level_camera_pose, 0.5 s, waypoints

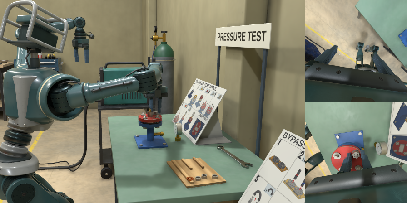R 14 349 1426, 0 100 1, 96 -1 27, 27. L -404 121 1711, 0 100 0, 65 0 -76, 110. Base. Camera 499, 0 21 98, 100 0 0
R504587606500600501596499527027 L399530678500600500565500424110 B500500500

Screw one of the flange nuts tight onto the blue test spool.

R504587606500600501522499598027
